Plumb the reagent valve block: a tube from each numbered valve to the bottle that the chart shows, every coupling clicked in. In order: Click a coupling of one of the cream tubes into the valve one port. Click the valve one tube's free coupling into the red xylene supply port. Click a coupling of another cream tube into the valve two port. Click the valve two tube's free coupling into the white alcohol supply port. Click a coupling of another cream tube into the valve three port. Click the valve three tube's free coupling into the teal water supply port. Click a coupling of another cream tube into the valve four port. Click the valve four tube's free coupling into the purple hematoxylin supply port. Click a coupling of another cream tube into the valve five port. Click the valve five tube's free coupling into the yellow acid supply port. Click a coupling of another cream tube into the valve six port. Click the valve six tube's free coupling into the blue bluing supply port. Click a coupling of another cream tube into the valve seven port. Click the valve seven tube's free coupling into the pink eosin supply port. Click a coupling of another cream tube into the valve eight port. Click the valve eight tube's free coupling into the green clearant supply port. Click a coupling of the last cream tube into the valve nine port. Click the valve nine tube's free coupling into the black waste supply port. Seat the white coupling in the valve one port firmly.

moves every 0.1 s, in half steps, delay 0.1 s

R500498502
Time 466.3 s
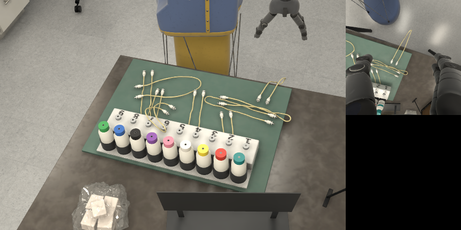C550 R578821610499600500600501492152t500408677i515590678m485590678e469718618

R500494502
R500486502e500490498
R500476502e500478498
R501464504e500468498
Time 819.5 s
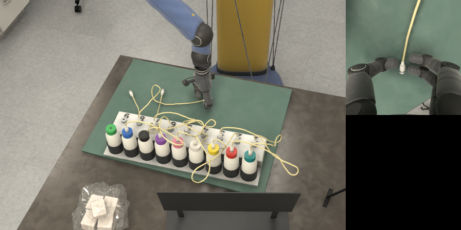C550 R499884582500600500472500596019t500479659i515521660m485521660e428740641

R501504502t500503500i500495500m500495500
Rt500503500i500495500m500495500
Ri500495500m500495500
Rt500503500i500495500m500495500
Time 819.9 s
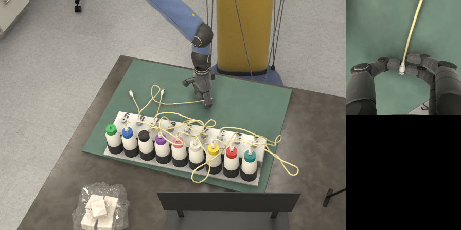C550 R499884582500600500472500596012t500482659i515517660m485515660e428740641

Rt500504500i500495500m500495500
Rm500495500
R502502504t500499500i500495500m500501500
Rm500501500
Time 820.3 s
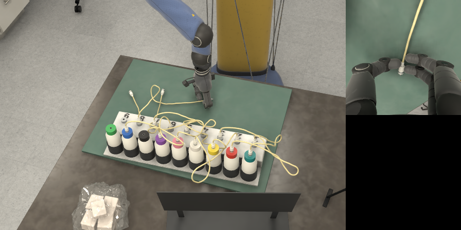C550 R499884582501600500472500596006t500483659i515512660m485512660e427740641

Ri500495500
R503500501
Ri500496500
Ri500495500
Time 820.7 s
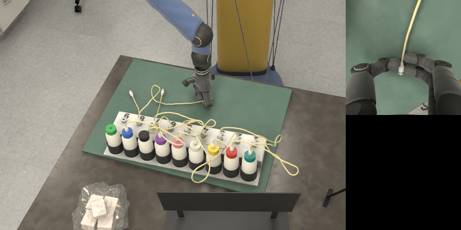C550 R499884582500600500472500596007t500482658i515510660m485513660e427740641

hold
R503498501i500495500
R503494501i500495500
R503486501t500503500i500499500m500499500
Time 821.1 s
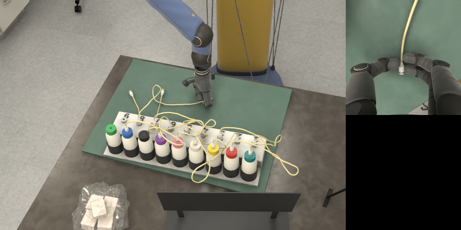C550 R499884582500600500472500596006t500482659i515506660m485513660e427740641

R501476502t500507497i500498497m500496498
R502468504t500510495i500495496m500493496
R503460503t500510495i500493496m500492496
R503456501
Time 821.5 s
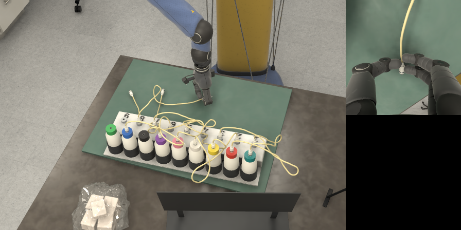C550 R499878582501600500472500596001t500485658i515505659m485512659e426737642

R501470502
R501490502t500508496m500492497
hold
Ri500493497
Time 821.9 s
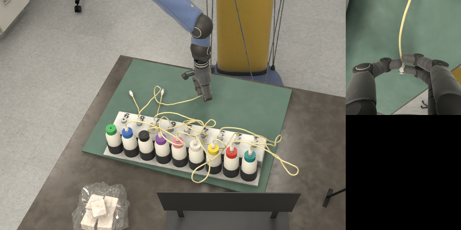C550 R499874582501600500472500596000t500486658i515505660m485511660e426735643

R503494501t500506498i500495498m500495498
R503476503t500503499i500497499m500496499
R502456504m500497499
R500436500e498462512
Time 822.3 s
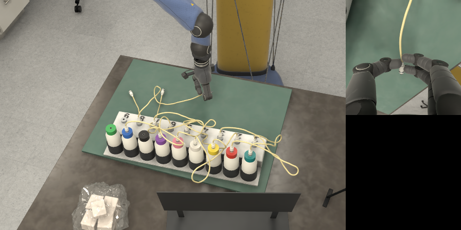C550 R499871582500600500472500596001t500485659i515505661m485512661e426734643

R497422499497498503500
R486408493487494506500m500496498
R474402490478488505500
R461412486470480506500
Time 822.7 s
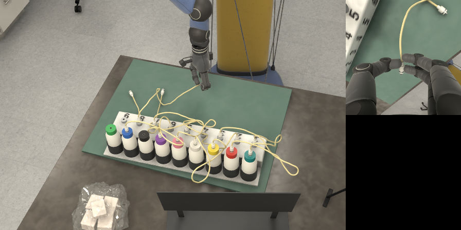C550 R496854580498600493468506595001t500485659i515505661m485512661e423723648

R453430481464474507500e442466562
R446444476463470505500e431480572
R438452473463468505500
R429458468463468505500
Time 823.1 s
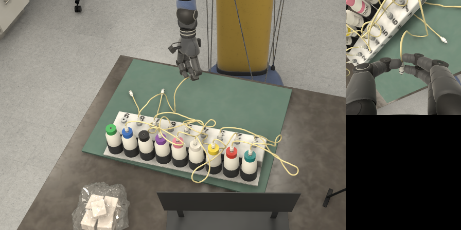C550 R483838574499593464446530579001t500485659i515506661m485512661e406714667

R423462464460470504500
R415470461460472504500e405548598
R409476457459474507500e412558597
R405480452457478512500e419568594
